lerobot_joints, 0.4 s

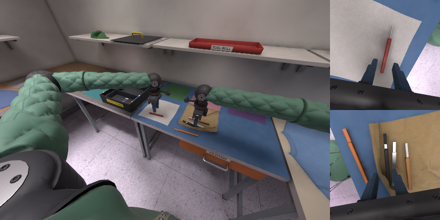R joints 86 26 -93 113 84 -87 -3, 643 54 812, 0 0 -100, 100 1 0, 31. L joints 87 66 -93 121 85 -85 -31, 646 334 823, 0 0 -100, -100 -6 0, 35. Torso joints 548. Base. Camera 140 38 1316, 69 31 -66, 41 -91 0
{"right_j1.pos": 85.8, "right_j2.pos": 25.8, "right_j3.pos": -93.3, "right_j4.pos": 112.6, "right_j5.pos": 84.0, "right_j6.pos": -86.6, "right_j7.pos": -3.2, "right_grip.pos": 28, "left_j1.pos": 86.5, "left_j2.pos": 65.7, "left_j3.pos": -93.0, "left_j4.pos": 121.1, "left_j5.pos": 85.2, "left_j6.pos": -85.3, "left_j7.pos": -31.1, "left_grip.pos": 32, "t1.pos": 548.5, "forward.pos": 0.0, "left.pos": 0.0, "turn_left.pos": 0.0}

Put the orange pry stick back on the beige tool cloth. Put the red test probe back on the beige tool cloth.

{"right_j1.pos": 86.3, "right_j2.pos": 24.2, "right_j3.pos": -93.9, "right_j4.pos": 117.9, "right_j5.pos": 83.8, "right_j6.pos": -86.8, "right_j7.pos": 2.4, "right_grip.pos": 31, "left_j1.pos": 87.0, "left_j2.pos": 65.7, "left_j3.pos": -93.5, "left_j4.pos": 121.1, "left_j5.pos": 85.3, "left_j6.pos": -85.2, "left_j7.pos": -31.0, "left_grip.pos": 32, "t1.pos": 547.7, "forward.pos": 0.0, "left.pos": 0.0, "turn_left.pos": 0.0}
